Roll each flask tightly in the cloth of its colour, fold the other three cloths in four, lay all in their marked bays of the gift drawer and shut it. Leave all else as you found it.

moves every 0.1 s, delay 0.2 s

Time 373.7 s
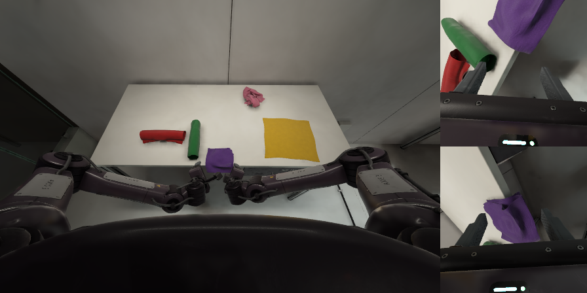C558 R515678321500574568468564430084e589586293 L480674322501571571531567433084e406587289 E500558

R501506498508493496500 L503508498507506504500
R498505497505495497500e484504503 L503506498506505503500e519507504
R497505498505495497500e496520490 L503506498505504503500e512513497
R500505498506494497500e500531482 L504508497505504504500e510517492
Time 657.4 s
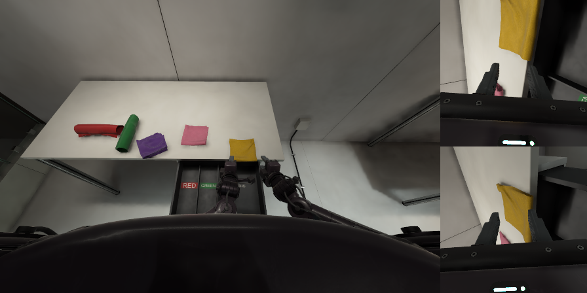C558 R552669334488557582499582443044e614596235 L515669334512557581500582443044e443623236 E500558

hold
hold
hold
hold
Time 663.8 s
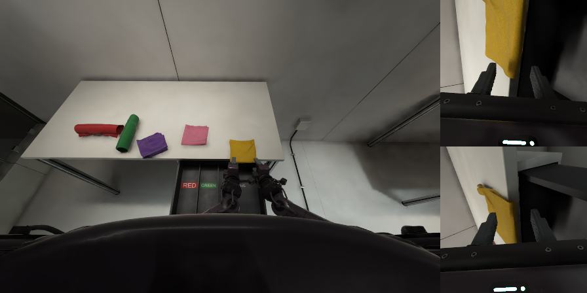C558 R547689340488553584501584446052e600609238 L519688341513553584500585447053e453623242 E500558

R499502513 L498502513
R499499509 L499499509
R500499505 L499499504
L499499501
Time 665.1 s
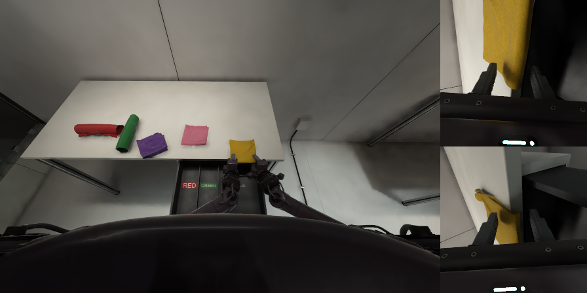C558 R547691346488554584500584446045e597611241 L519690347513553584500585447046e455622247 E500558

R499496497500500501493 L498497497501500500493
R499496498 L499497497
R499497499501500500493 L500498497500500500493
hold
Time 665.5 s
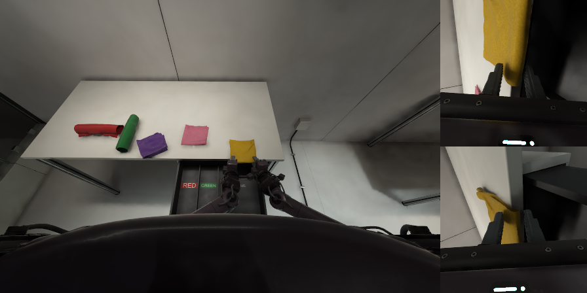C558 R547689345488553584499584446031e598610240 L518689346512552584500585447032e454622246 E500558

R499499498500500500493 L499499499500500500493
hold
R499499499500501500493 L499500499500500500493
hold
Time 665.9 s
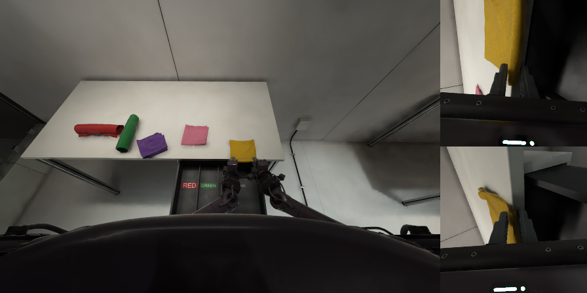C558 R547689345488553584499585447017e598610240 L518689346512553584500585447018e454622246 E500558

R500500499500500499497 L499499499500500500496
hold
R500500499500500500497 L499501499500500500497
hold
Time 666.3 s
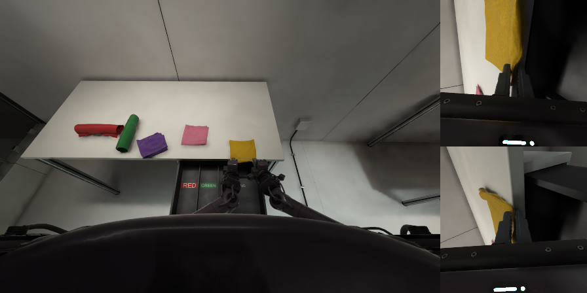C558 R547688345488553584500585447006e598610240 L519688346512552584500585447009e454622246 E500558

R499503498
hold
hold
R500501498498500500504 L499500498
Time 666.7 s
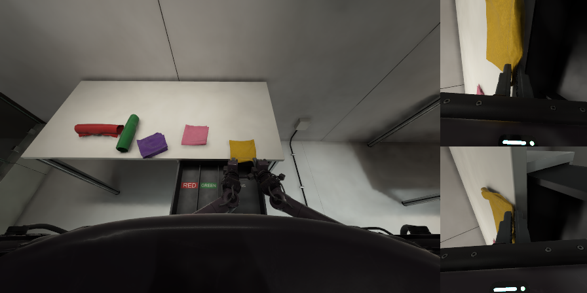C558 R547688346488551585499585448004e598610240 L519688346512552585500585448007e455622246 E500558

R500499497 L499497497
R500495495498499499500 L498493496499500500497
R500490494 L498489495
R500485493499500499500 L498483494499500500500
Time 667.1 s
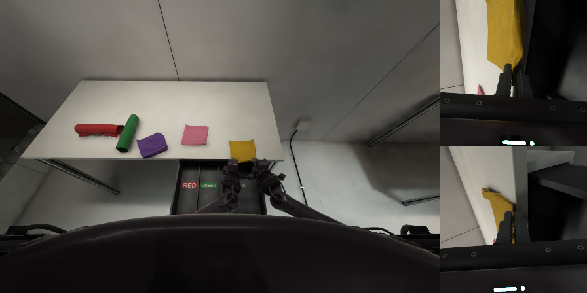C558 R547687345488553584499585447004e600609240 L519687345513552584500585447007e453622245 E500558

R500480493 L498480493
R499479492499500500500 L498479492
R498479491 L497479492499500500500
R497478492 L497478492
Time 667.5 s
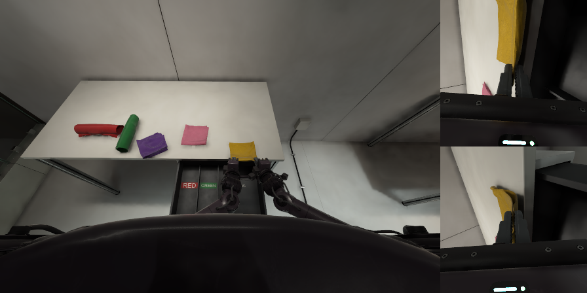C558 R547679342488554583500584445004e604605238 L518679342513553584500584446005e450623241 E500558

R497478492 L496479491
R496479490 L495480490
R496480489499500500500 L495480490
R496481488 L495481488499500500500
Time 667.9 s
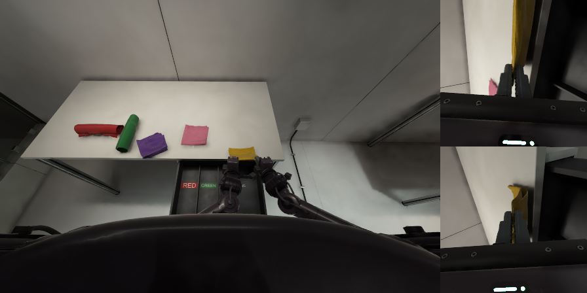C558 R546670338488555583500584445004e609602235 L517670338513554583500584445005e446623238 E500558

R495482486e508491499 L495482486
R495484485 L495483485
R496485484499500499500 L495486483
R496487481 L495488482499499500500
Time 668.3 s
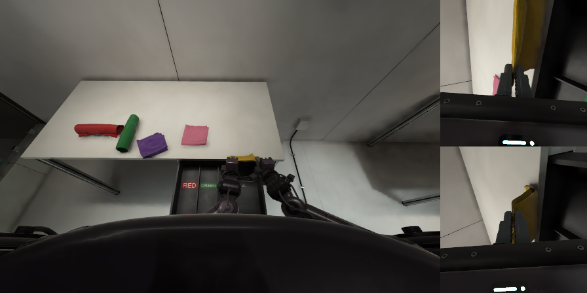C558 R544662333488555582500583444004e612597234 L515662333513555582499583444005e442623234 E500558

R496490481 L495490481
R496492483 L496492483
R497494487 L496494487500500500500
R498496491 L497496491
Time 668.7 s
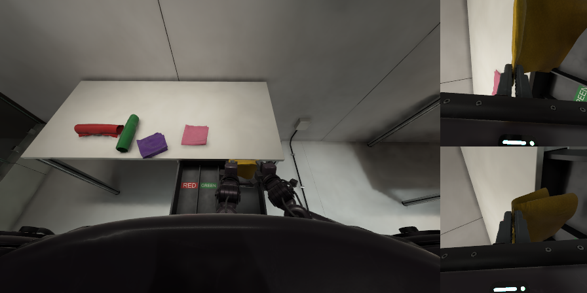C558 R543658325488556582501582443004e614595231 L514657325513556582500583444005e440623230 E500558

R498498494 L498498495
L499499497
L499499498
hold
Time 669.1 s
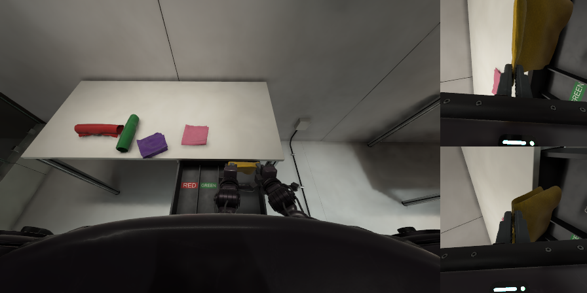C558 R542657323488556582501582443004e615594230 L513656323513556582500583444005e439623229 E500558

hold
hold
hold
hold
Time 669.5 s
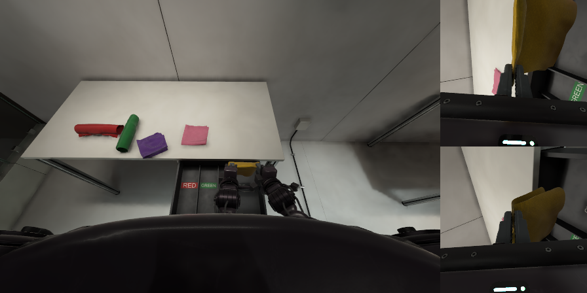C558 R542657323488556582501582443004e615594230 L513656323513556582500583444005e439623228 E500558

hold
hold
hold
hold
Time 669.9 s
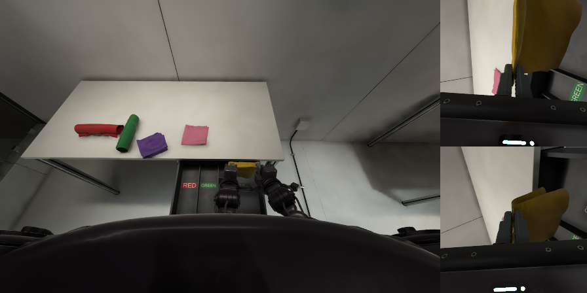C558 R542657323488556582501582443004e615594230 L513656323513556582500583444005e439623228 E500558

hold
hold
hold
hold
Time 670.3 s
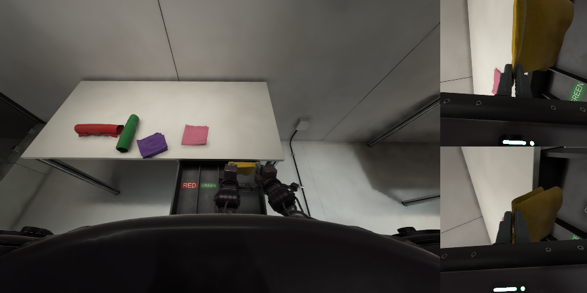C558 R542657323488556582501582443004e615594230 L513656323513556582500583444005e439623228 E500558

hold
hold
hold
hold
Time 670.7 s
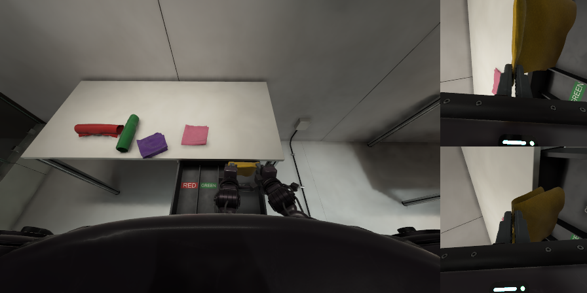C558 R542657323488556582501582443004e615594230 L513656323513556582500583444005e439623228 E500558

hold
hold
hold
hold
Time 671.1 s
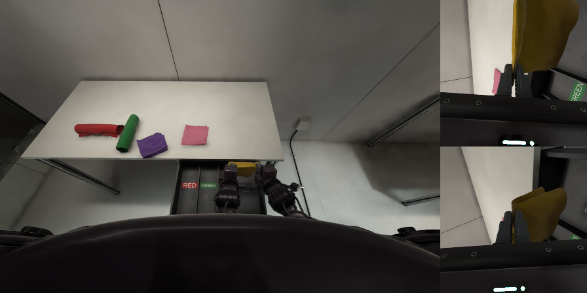C558 R542657323488556582501582443004e615594230 L513656323513556582500583444005e439623228 E500558

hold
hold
R499501500499500500500 L498501500
R499502501 L498503501
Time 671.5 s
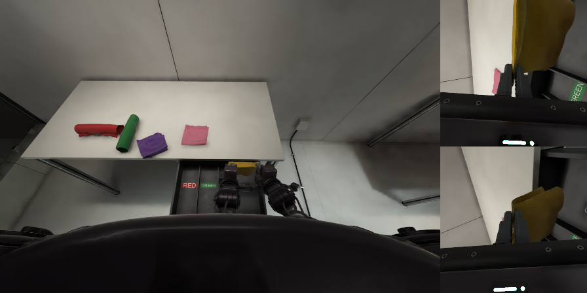C558 R542657323488556582501582443004e615594230 L513656323513556582500583444005e439623228 E500558

R498505503 L497505503499500500500
R496508504499501500500 L496508505
R495511506 L495512506498500500500
R495513507498500500500 L495514507498500500500
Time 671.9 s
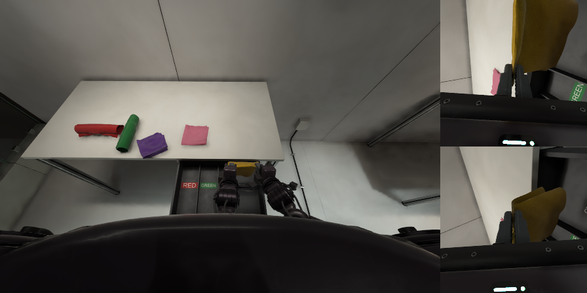C558 R542659324488558581500581442004e613596231 L513659325513557581500582443005e439623229 E500558

R496515508 L495515508498499500500
R497516508498500500500 L496516508498499500500
R497516507498500500500 L497516507498500500500
R497515507498500500500 L497516507498500500500
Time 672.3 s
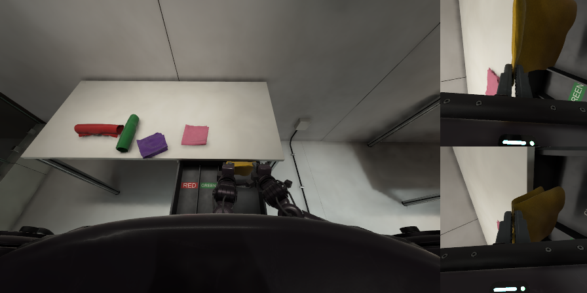C558 R540666328488560579500580440004e610600233 L511666328512559580500580440005e439623231 E500558

R498516507498500500500 L497517507498500500500
R499516507498500500500 L498517507498500500500
R499516507498500500500 L499516507498500499500
R500517507497500500500 L499516507497500499500
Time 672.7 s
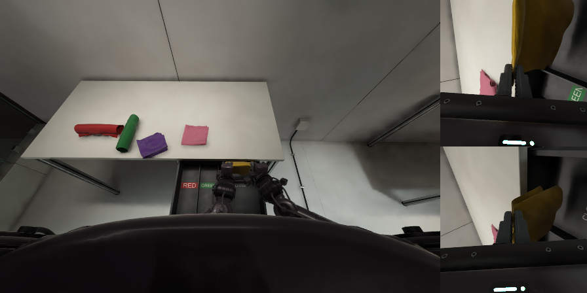C558 R540674332488562578500578438004e606604235 L511674332512562578500578438005e441623234 E500558

R499517507497500500500 L499517507497500500500
R499516506498500500500 L499517507497500500500
R499517504498500500500 L498517504497500500500
R499518502497500500500 L499518501
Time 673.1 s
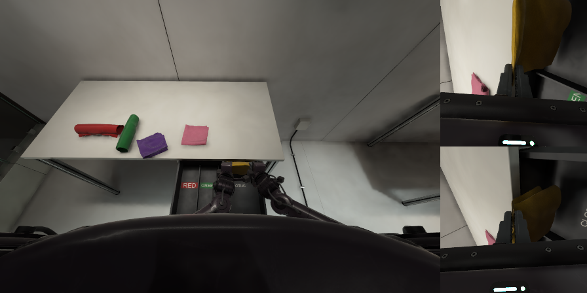C558 R540682335488565575500576435004e603607237 L511682336512565575500576435005e443623237 E500558

R499516495 L499517496499500500500
R500514489 L499514490
R499512484 L499511485499500500500
R499510483499500500500 L499510482499500500500
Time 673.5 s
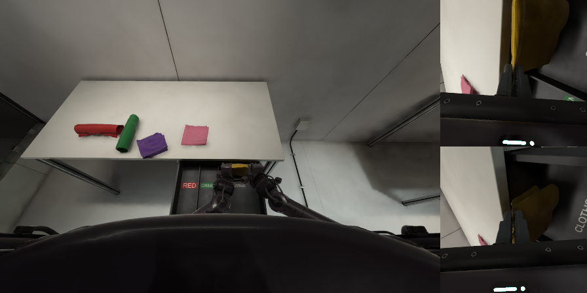C558 R540689334488567573500574433004e600609237 L511689334512566574500574433005e444623237 E500558

R499509482498501499500 L499509481498500500500
R499508482498501499500 L498508482498500500500
R499509482497500500500 L498509483497500500500
R500510483497500500500 L499511483497500500500
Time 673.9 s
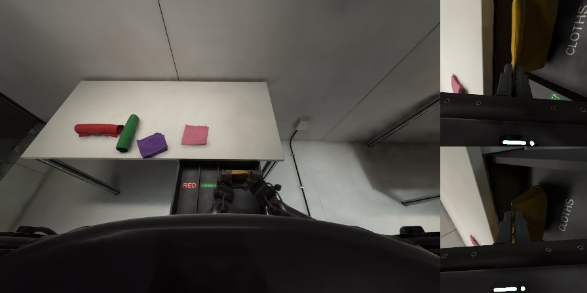C558 R539694327489569572500572431004e600609234 L511694327512568572500573431005e443623233 E500558

R500512484496500500500 L499513484496500500500
R499514486496500500500 L499514485495500500500
R499515487495500500500 L499515486495500500500
R499516486495500500500 L499516487495500500500
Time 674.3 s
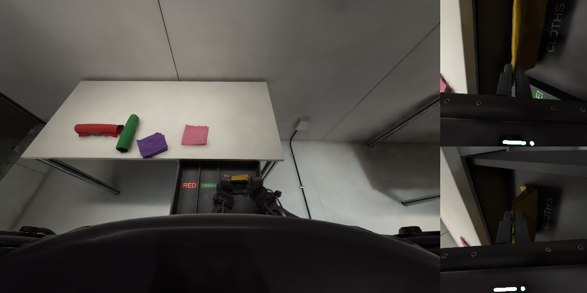C558 R539699320488572568499568427004e600609233 L511699320512572568500568427005e444623231 E500558

R500516487495500500500 L499516488495500500500
R500516487495500500500 L499516488495500500500
R500516488494500500500 L499516487494500500500
R499516488493500499500 L499516487493500500500
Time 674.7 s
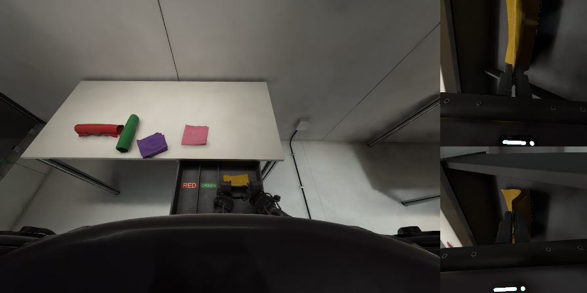C558 R539707314488577562499563422004e598610232 L511707315512577562500563422005e445623230 E500558

R499516488493500499500 L499516488493500500500
R500516488492500500500 L499516488492500500500
R499513490493500500500 L499514490493500500500
R499510492494500500500 L499511492495500500500
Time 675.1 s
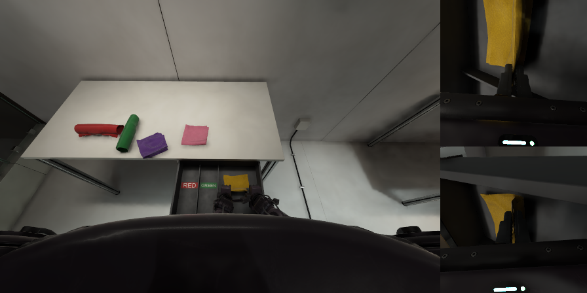C558 R539715309488584553500554416004e596611232 L511714310512584553500554416005e447623230 E500558

R500507494496500500500 L499507495496500500500
R500504497498500500500 L499504497
hold
L498501499499500500500
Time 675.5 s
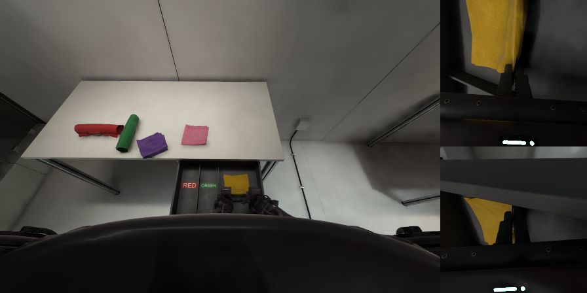C558 R539718307488587548499548412004e595612233 L511718307512587549500549413005e448623231 E500558

hold
hold
hold
hold
hold
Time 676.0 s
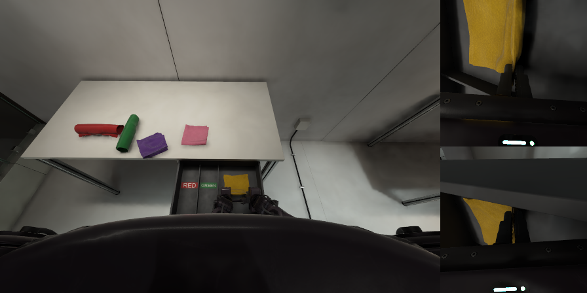C558 R539718307488587548500548412004e595612233 L511718307513587548500548412005e448623231 E500558

R500500499
hold
R500500500
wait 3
R500500498 L499500498
R500500496499500499500 L499500496
R500499494498500499500 L499500495498499501500
R499499493498500500500 L499500494497499501500
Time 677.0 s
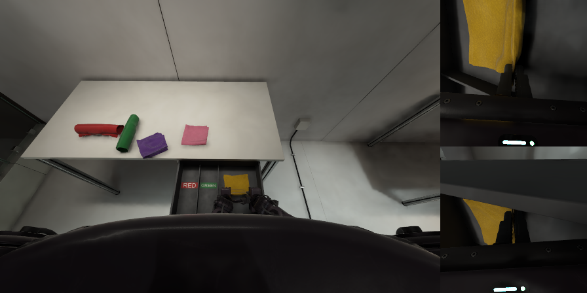C558 R540718307488587547500548412004e595612233 L511718307513587548500548412005e448623230 E500558

R499500495498500500500 L499500494498500500500
R499500496
L499500497499500500500
L499500498
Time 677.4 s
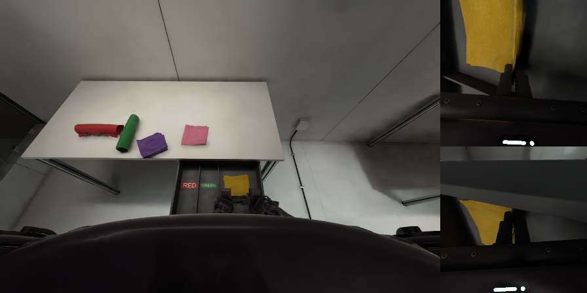C558 R540718305488588545500545411004e596612232 L511718305512588546500546411005e448623230 E500558

hold
hold
R500499499500500500516 L499500499500500500515
hold
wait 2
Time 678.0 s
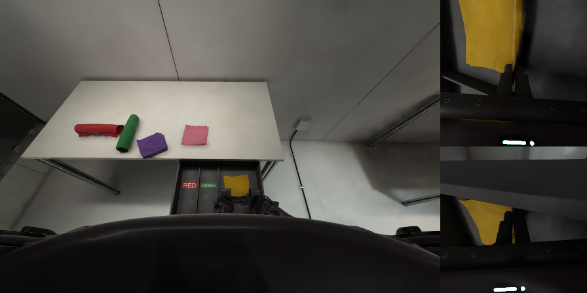C558 R540718305488588545500545411004e596611232 L511718305512588545500546411005e448623229 E500558

hold
hold
hold
hold
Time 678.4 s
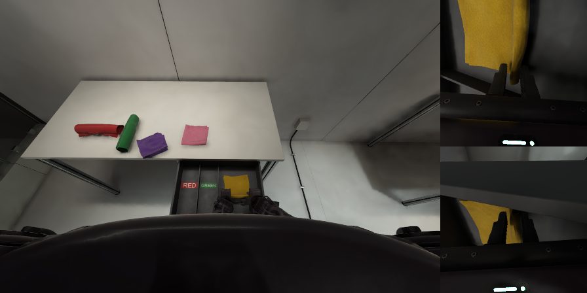C558 R540718305488589545500545411020e596611232 L510719305512588545500545411020e448623229 E500558

hold
hold
R498499499
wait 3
R499498498499500500500 L499498498499500500500
R499497497 L499496497
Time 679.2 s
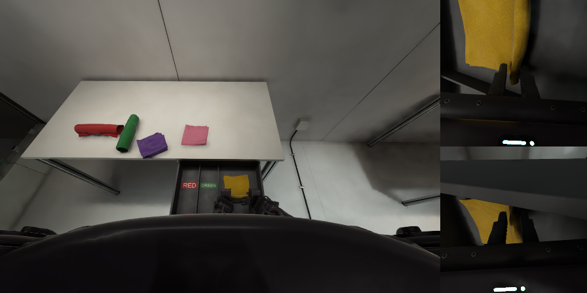C558 R539718304488588545500545411020e596611232 L511719305512588545500545411020e448623229 E500558

R499495495498500500500 L499494495498500500500
R499493494497500500500 L500493494497501500500
R500494495497500500500 L500494496497501499500
R500496497 L499496497498500499500
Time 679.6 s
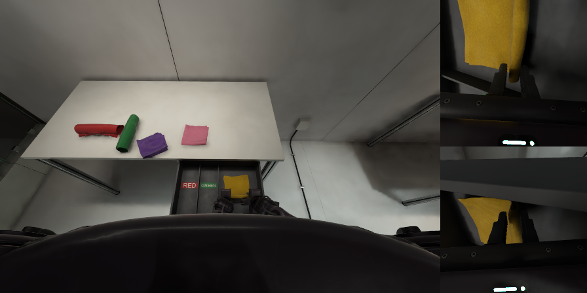C558 R539716303488590542500542409020e598610232 L511716303512590542499542409020e447623228 E500558

hold
R499499499 L499499498
hold
hold
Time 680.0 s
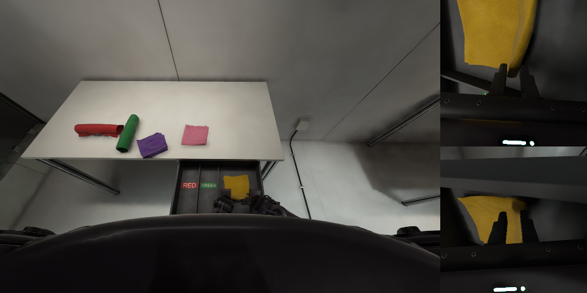C558 R539715302488591541500541409020e598610231 L511715302513591540500541409020e446623227 E500558

hold
R499495499 L499495500
R499489500 L499489500
R499480500 L499480499
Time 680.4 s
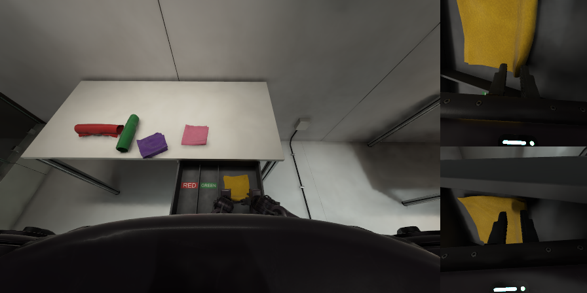C558 R539715302488591541500541409020e599610231 L511714302513591540500541409020e446623227 E500558

R499471500 L499472500
R498464500501501500500 L499465501501500500500
R497461502502501499500 L496461502502500501500
R494460506504500499500 L494460505504500500500
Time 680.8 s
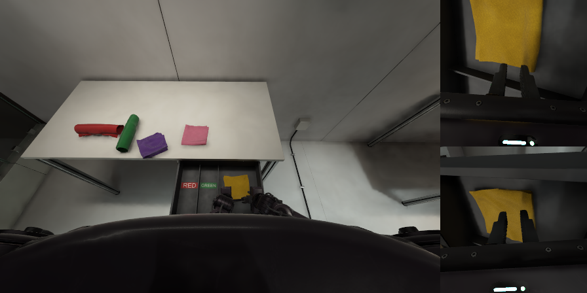C558 R539703302488590541499542409020e604605230 L510703303513590541500541409020e441622225 E500558

R491460509506500500500 L490461509507499500500
R487461511507500500500 L485462512507499500500
R483464513507500500500 L482463514507500500500
R480467516507500500500 L480466516507500500500
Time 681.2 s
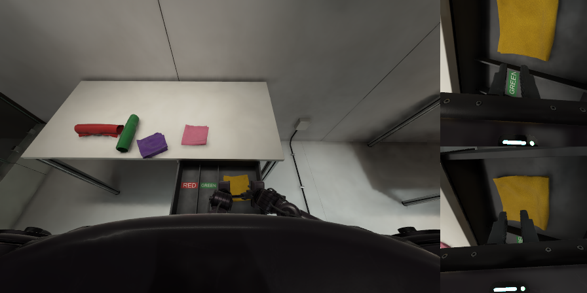C558 R535685306489587548499549413020e608602230 L506685306512587548500549413020e434622225 E500558

R478469518507500500500 L477470518507500500500
R476475521508500500500 L474476521508500500500e482496499
R473482523508500500500 L471482524508500500500
R470490525507500500500 L469490525507500500500
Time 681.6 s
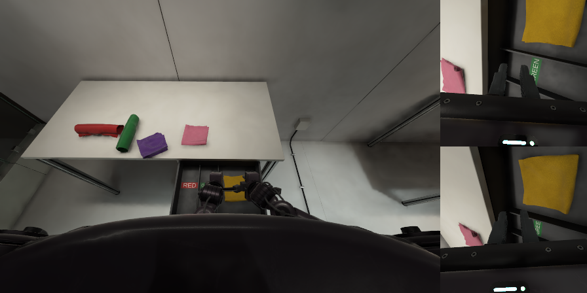C558 R526672315488581558499558418020e604606235 L497672315513581558500558419020e425620226 E500558

R469496527505500500500 L468496527505500500500
R469499527504500499500 L468499527504500500500
R470499527504500500500 L469500527504500500500
R470499528504500500500 L470500527504500500500
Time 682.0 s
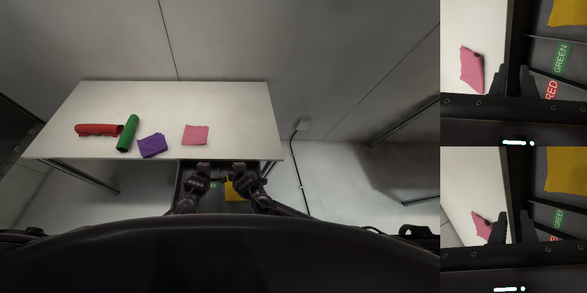C558 R513669327489576564500564423020e593614244 L483669327512576564500565424020e418618226 E500558

R470499528504500500500 L470499528504500500500
R471500528503500500500 L470500528503500500500
R471501528503500500500 L470501528503500500500
R471501528503500500500 L471501529503500500500
